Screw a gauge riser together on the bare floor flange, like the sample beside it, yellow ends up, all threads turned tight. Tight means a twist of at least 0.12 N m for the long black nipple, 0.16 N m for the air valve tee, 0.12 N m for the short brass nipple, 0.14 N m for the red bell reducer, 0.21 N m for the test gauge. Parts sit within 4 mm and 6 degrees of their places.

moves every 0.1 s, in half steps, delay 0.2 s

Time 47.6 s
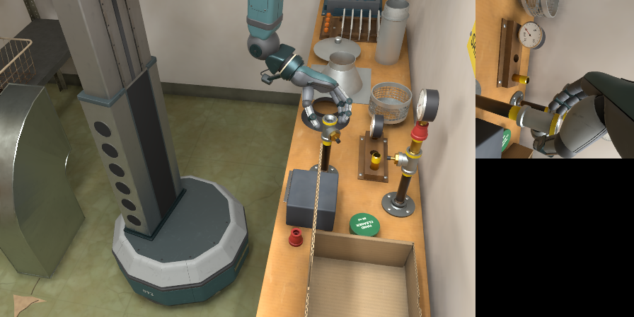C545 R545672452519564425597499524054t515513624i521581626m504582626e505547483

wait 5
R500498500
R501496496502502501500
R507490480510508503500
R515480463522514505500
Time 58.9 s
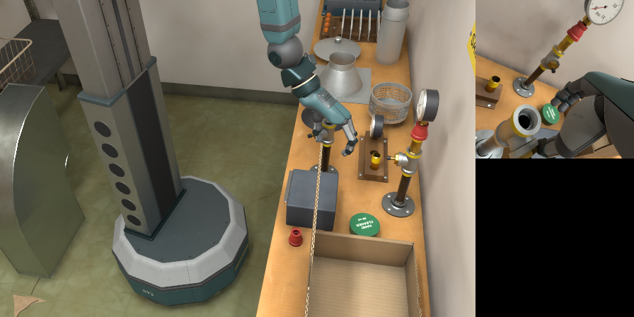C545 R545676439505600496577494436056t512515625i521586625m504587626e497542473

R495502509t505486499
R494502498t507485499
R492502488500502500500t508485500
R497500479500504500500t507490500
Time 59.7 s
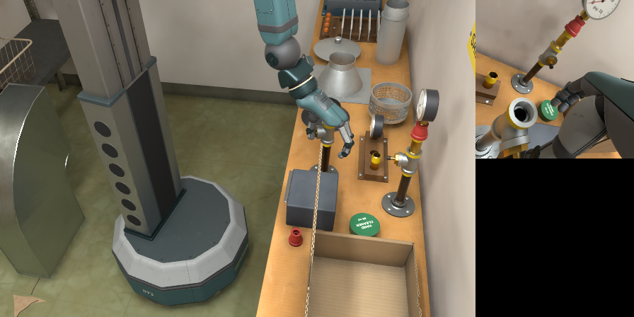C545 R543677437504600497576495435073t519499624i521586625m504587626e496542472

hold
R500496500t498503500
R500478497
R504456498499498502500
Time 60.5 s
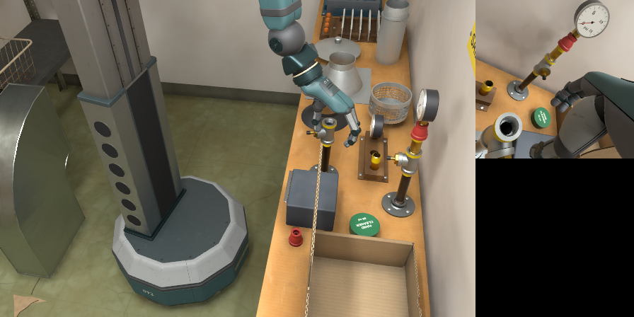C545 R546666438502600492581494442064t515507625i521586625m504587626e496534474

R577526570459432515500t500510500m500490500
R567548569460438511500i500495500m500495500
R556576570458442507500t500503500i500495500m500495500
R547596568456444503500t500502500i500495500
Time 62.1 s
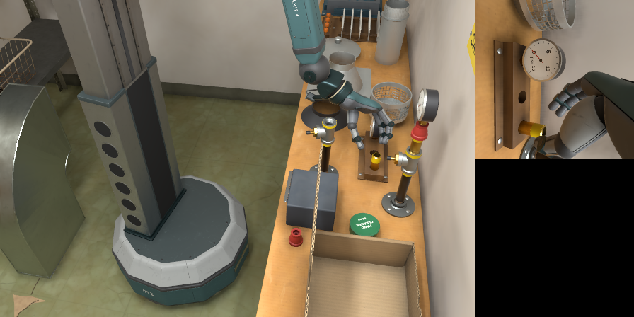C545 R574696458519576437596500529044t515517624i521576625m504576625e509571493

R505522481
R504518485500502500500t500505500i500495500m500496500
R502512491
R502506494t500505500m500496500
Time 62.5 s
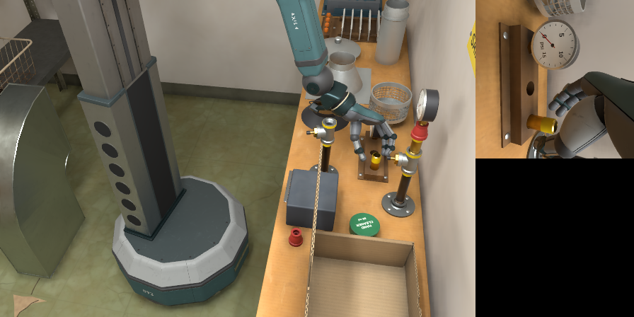C545 R576702453517576437596500526044t515517624i521576625m504576625e507578492

Rt500504500i500496500m500496500
Rt500504500i500496500m500496500
Ri500496500m500496500
Rt500504500i500496500m500496500
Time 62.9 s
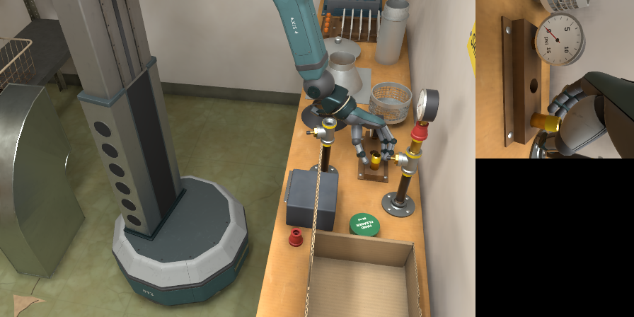C545 R576703452517576437597500526033t515523624i521570625m504571625e506581491

Rt500504500i500496500m500496500
Rt500504500i500496500m500496500
Rt500504500i500495500m500496500
Rt500504500i500495500m500496500
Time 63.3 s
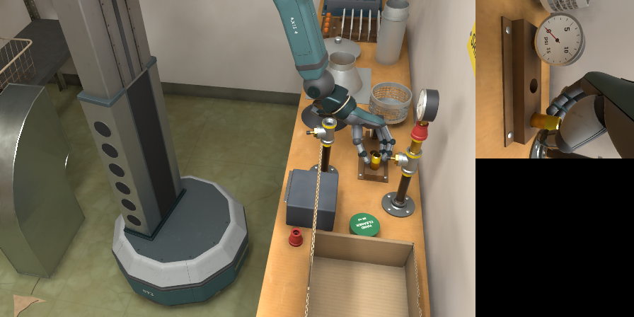C545 R576703452517576437597500526023t515527624i521565625m504566625e506581491

Rt500504500i500497500m500496500
Rt499500500i500499500m500501500
Rt500506498i500495498m500499499
Rt501512496i500491497m500497498
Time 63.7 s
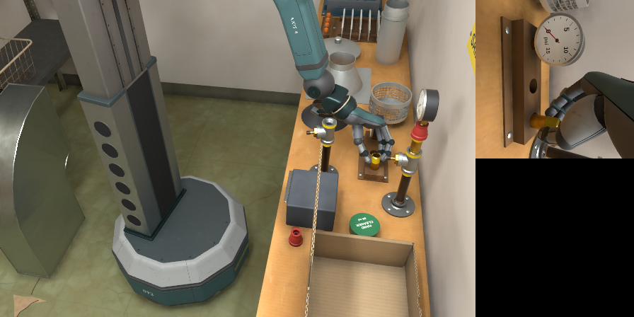C545 R576703452517576437597500526017t516530625i521562626m504562625e506581491

Rt502516495i500489496m500494498
Rt501515495
Ri499489496
hold
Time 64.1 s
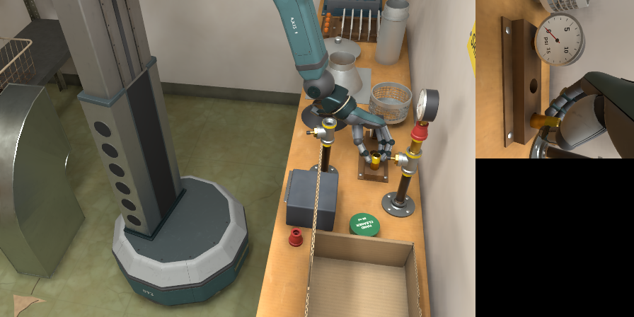C545 R576703452517576437597500526015t516532624i522561625m504562625e506581491

hold
R500482500
R498462499
R493436499501502498500
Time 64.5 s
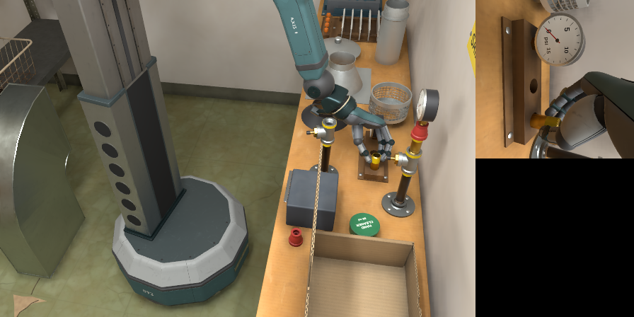C545 R576703452517576437597500526014t516532624i521561625m504562625e506581491

R483414499
R467398499501504498500
R451388496503508497500
R439388496503508497500
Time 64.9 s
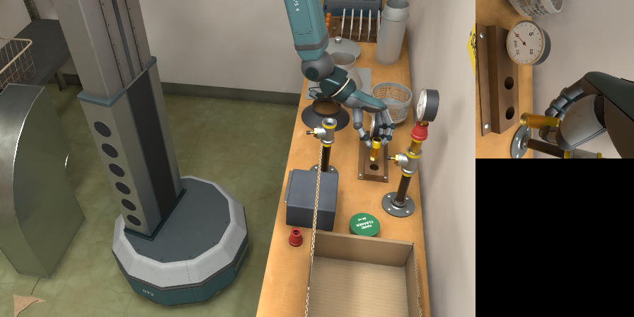C545 R574687452517576437597499525014t516532624i521561625m504562625e509566490

R430394496501508498500
R430410496500508500500
R431426495502508501500
R431446495499506504500
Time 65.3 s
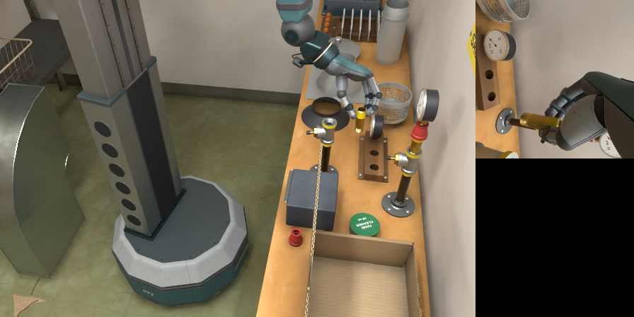C545 R560664452515576437598497519014t516532624i521561625m504562625e506539488

R436466496496504505500
R454494496
R475516495
R490518497500500503500
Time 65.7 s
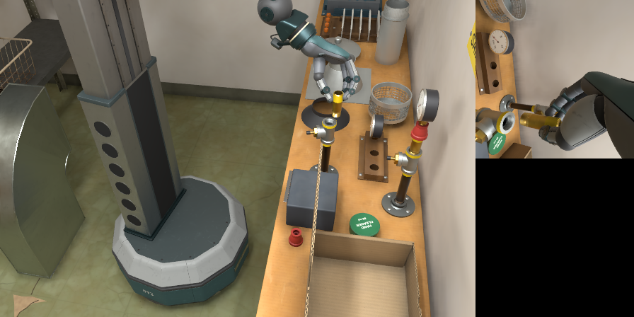C545 R546654452511576436599499516014t516532624i521561625m504562625e501525486

hold
hold
hold
R500502500
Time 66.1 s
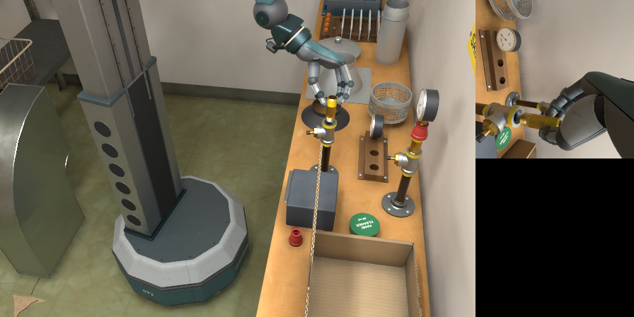C545 R544657452510576436599500515014t516532624i521561625m504562625e501527485

R500506503
R500506503
R499506502
R499506502
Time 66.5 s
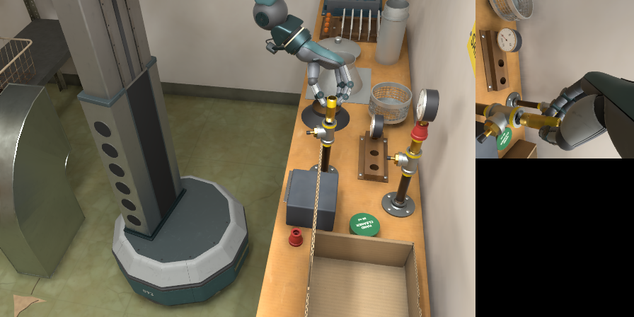C545 R544657452510576436599500516014t516532624i521561625m504562625e501527485

R500506500
R500504500m501494498
R500504500
R500506500
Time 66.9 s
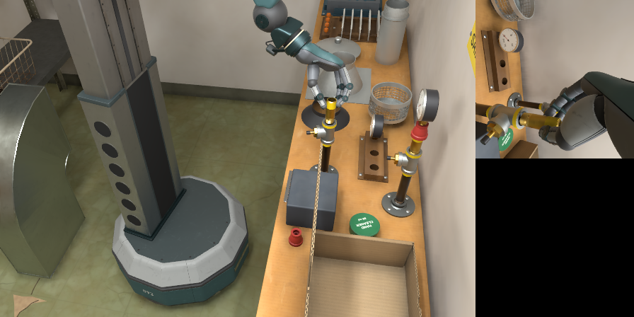C545 R544659452510576436599500516014t516532624i521561625m504562625e501529485

R500506500
hold
hold
hold
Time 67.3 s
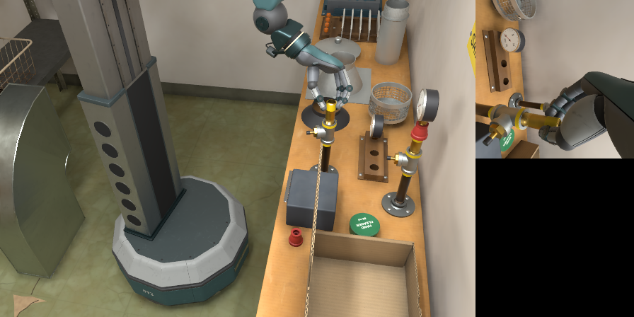C545 R545660452510576436599500516014t516532624i521561625m505562625e502530484

Rt500507498i500495499m500497499
Rt500499500i500499500m500499500
Rt500498500i500502500m500502500
Rt500496500i500504500m500504500
Rt500490500i500511500m500511500
Rt500488500i500514500m500513500
Ri500510500
hold
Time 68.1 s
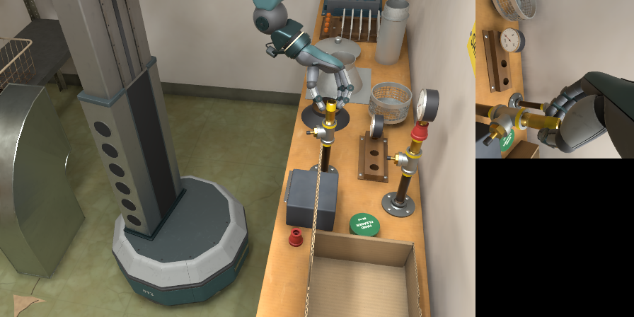C545 R544660452510576436599500516025t515527624i521566625m505567625e502530484

Rm500501500
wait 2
R500498500
R500498500501498508500
R501500498505492525500
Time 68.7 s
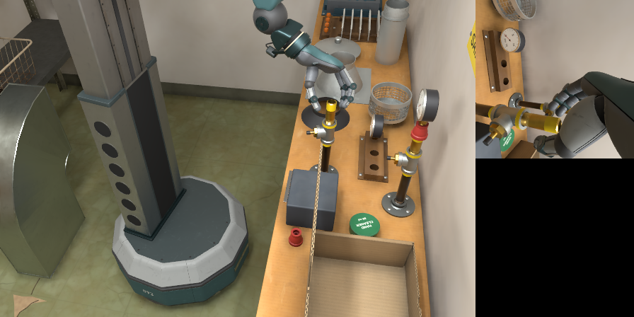C545 R544660452510576436599500516044t515518624i521576625m505576625e502530484

R504502495509486542500
R505504497513480553500
R505502497517476558500
R505504497521474562500
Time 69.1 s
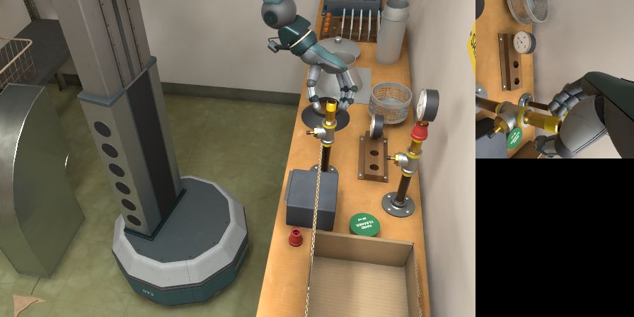C545 R544660452500579439596517522044t515518624i521576625m505576625e500526485

R505504497524472559500
R504502498523474553500
R501502498521478544500t500502500i500499500m500499500
R500502500519484534500t500508499i499495499m500497499
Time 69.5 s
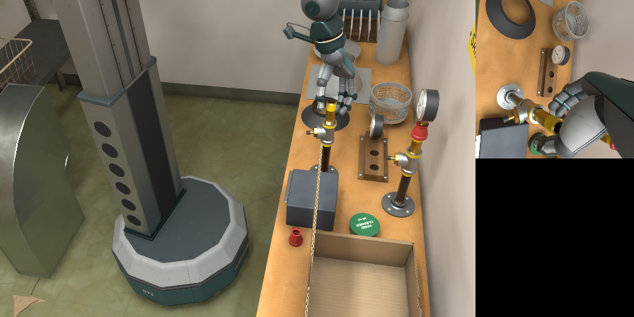C545 R545661451475582448574551544044t515518624i521576625m505576625e501526486

R499502502512490520500t500504500i500495500m500495500
R499502502505496509500t500503500i500496500m500495500
Rt500502501i500497501m500496501
R498500499500500500500i500496500m500495500
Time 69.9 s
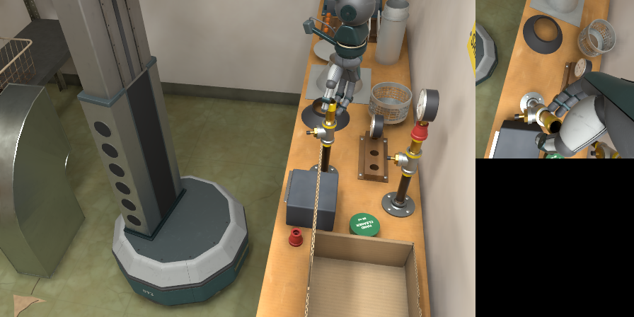C545 R544662451461580454553560560036t516523623i521572625m505574625e503534485

Rt499503501i500495500m499500500
R498500499t499504500i500494500
Rt500505500i500498500
Rt500506500i500501500
Rt500504499i500495499m501498500
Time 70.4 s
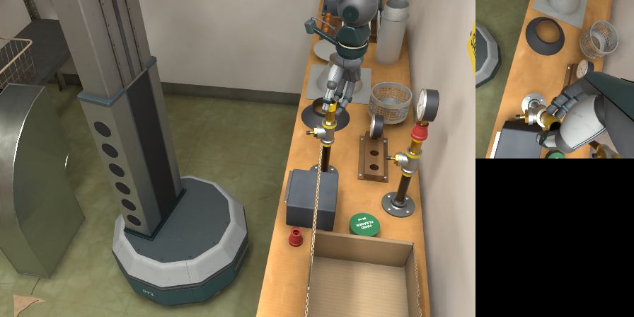C545 R544662451461580454552560561028t515526625i521567626m504571625e504535485

Rt501511497i499489497m501495499
Rt501512496i499487497m501494498
Rt501513496m500494498
R500500497500510500500t501514496i499487496m500493498
R501500498500526500500t501516495i499485495
R504502495500548500500t501517495m501492497
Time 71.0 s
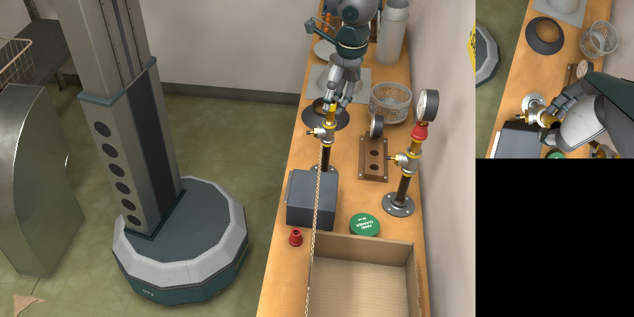C545 R544662451460580455553560560025t515529624i521567626m504571625e503535485

R504502493500570500500
R505500491500584500500
R503500490502592501500
R501500490502594501500
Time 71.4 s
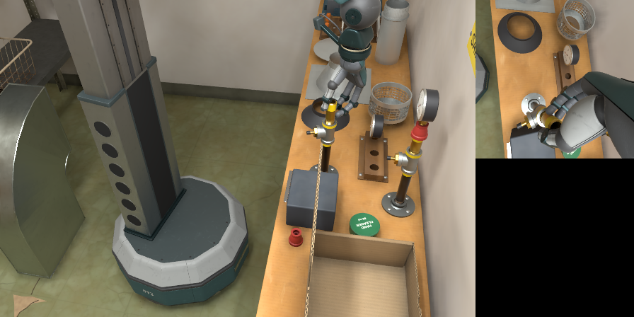C545 R545662452446580475573560533025t515529624i522566625m504570625e503537483

R499500489500594500500
R497500487500594500500
R496500489502594501500
R493500489502594501500
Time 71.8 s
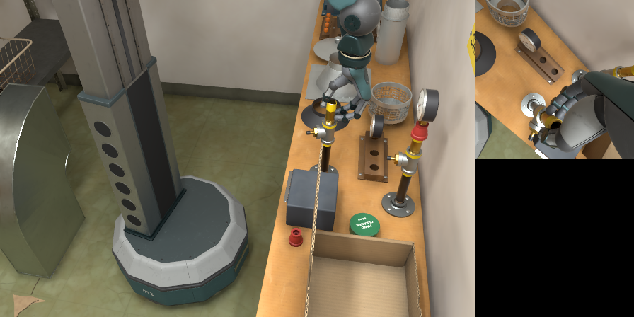C545 R545662451443580516577560478024t515529624i522566625m504570625e502538480

R492500491502594501500
R491500492503596503500
R490500494503596503500
R488500495502590501500
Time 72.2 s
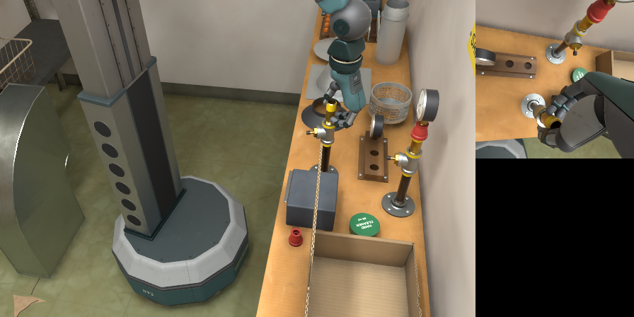C545 R546662451467581549545559433024t515529624i522566625m504570625e499537478

R488500495502584501500
R488500498503570503500
R491500498503550503500
R493500499503530503500t500508498i499493498m500496499
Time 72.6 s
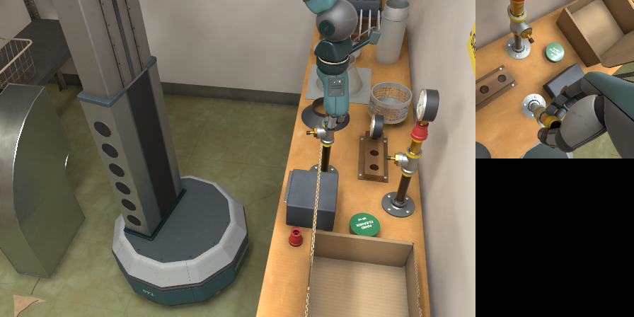C545 R545662450501580559501559420024t516529624i522566625m504570625e497534476

Rt500501500i500501500m500500501
Rt500498500i500502500m500502500
Rt500496500i500504500m500505500
Rt499492500i500510500m500508500
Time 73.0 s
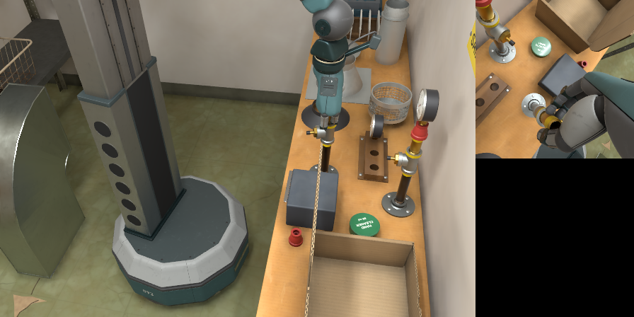C545 R545662450515580558480560422026t516527624i522567625m504570625e497532476

R498500499500498500500t499491500i499510500m500504500
R500500500t499492500i499506500
Rt500497500i499501500
R500494500
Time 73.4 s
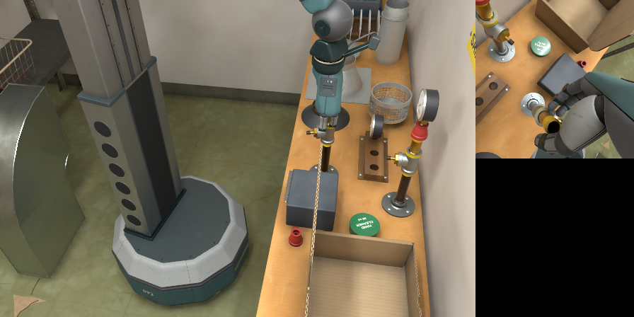C545 R545662450514580558481560423043t515519624i522577626m504576625e497533476

R500482500
R500474500
R502472501
R498472499500502500500
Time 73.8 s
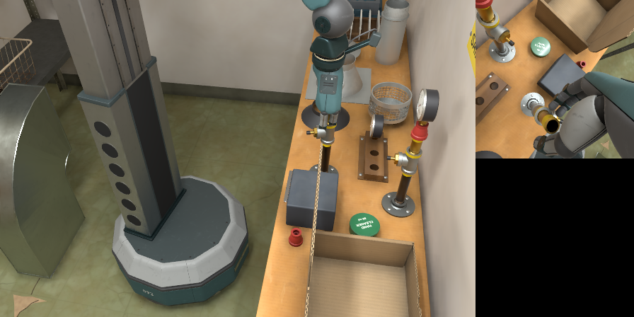C545 R545659450514580559481560423044t515517624i521577626m504576625e496531476

R493472496498504499500
R484468497495506493500
R476462501490508487500
R465460523484508479500
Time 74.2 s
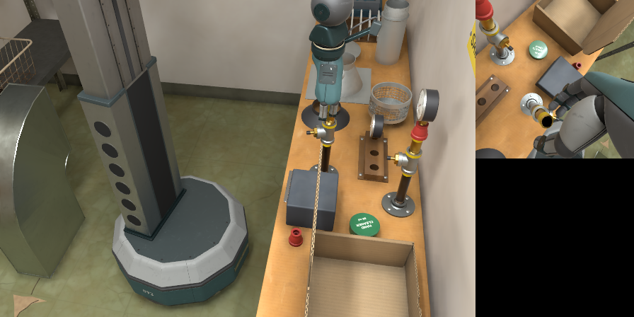C545 R544653450517580557480560422044t515517624i521577626m504576625e495526477

R457464555476502470500
R455474585471494463500
R457488608469486459500
R465500620469478459500
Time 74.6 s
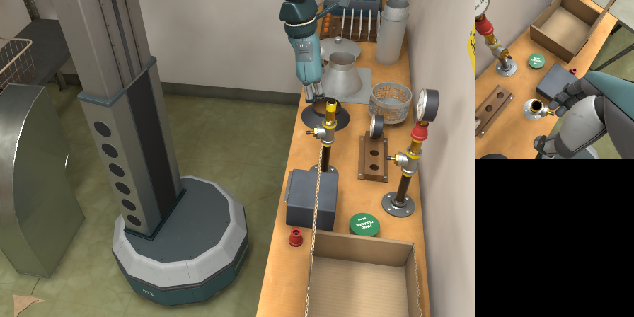C545 R537645457534583545488551415044t515517624i521577626m504576625e489511482

R471510622471474460500
R474516624474470460500
R479518625475468461500
R481520620478468464500
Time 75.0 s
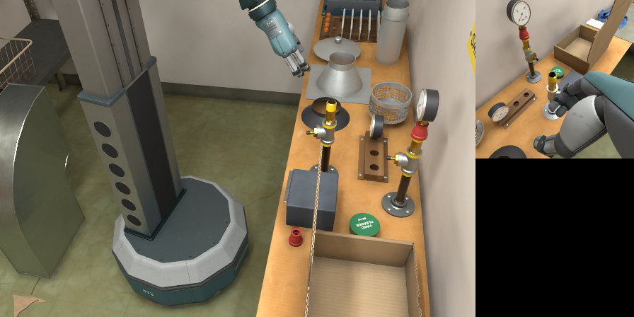C545 R529645481553578533516529406044t515517624i521577626m504576625e492508490

R484520607483470467500
R488518586487476471500
R492516563492480478500
R495512540495488488500
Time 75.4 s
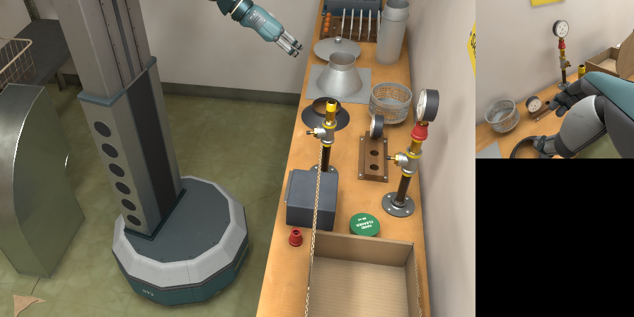C545 R526648505564569535542507410044t515517624i521577626m504576625e508528499

R497506519
R501502506500498497500
hold
hold
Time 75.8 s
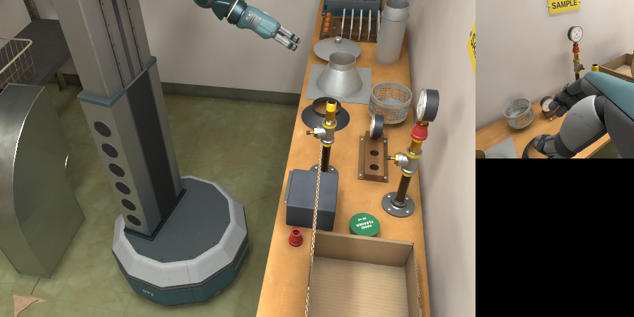C545 R525650512566565537549500413044t515517624i521577626m504576625e513540505

B500500498
B500500492
B500500483
B500500474
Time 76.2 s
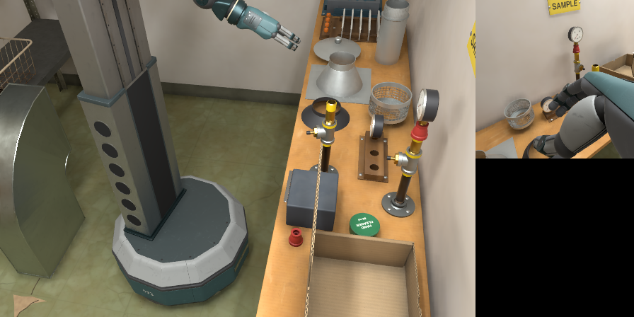C545 R525650511567564537549500413044t515517624i521577626m504576625e513540505

R498502499 B500500466
B500500458
R498500499 B500500451
B500500444
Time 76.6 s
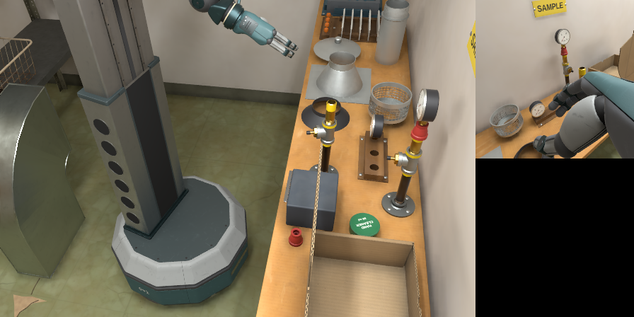C545 R522650502570565531541500409044t515517624i521577626m504576625e511540498

B500500438
B500500433
B500500429
R500500497 B500500425
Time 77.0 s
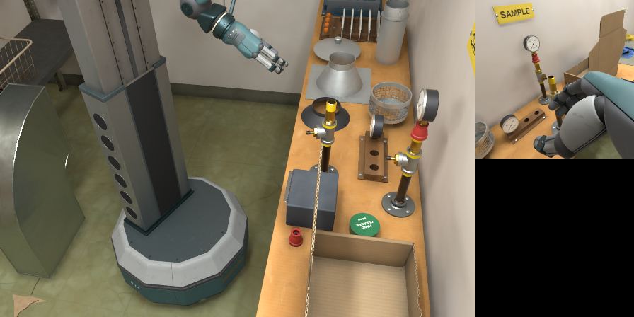C545 R515650484574565518524500403044t515517624i521577626m504576625e504540483

B500500422
B500500419
B500500419
B500500419
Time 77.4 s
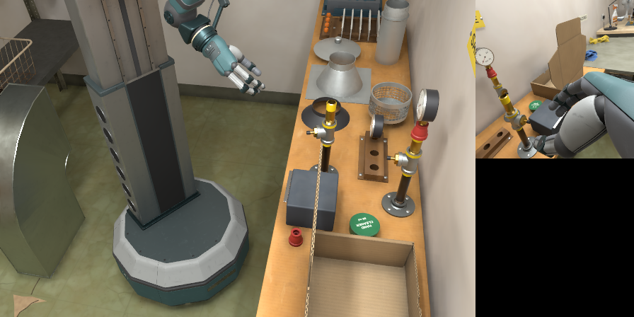C545 R501650463576565501501500400044t515517624i521577626m504576625e490540465

B500500419
B500500421
B500500424
B500500428
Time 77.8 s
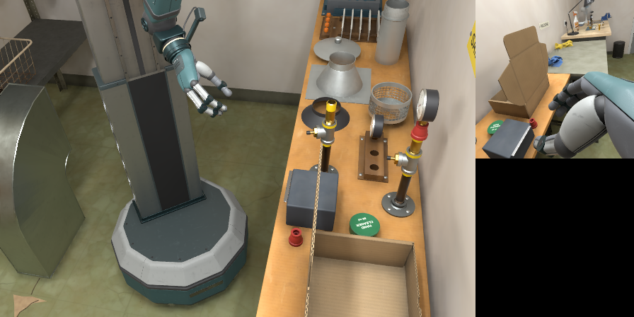C545 R484650447575565484479500402044t515517624i521577626m504576625e471540449

B500500432
B500500438
R500500500501500498500 B500500444
B500500451
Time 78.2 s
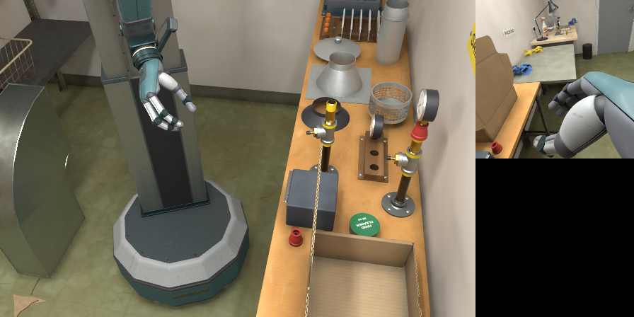C545 R461650434568565466456500410044t515517624i521577626m504576625e452540440

R499498502500500500500 B500500458
B500500466
R500500500 B500500474
B500500483
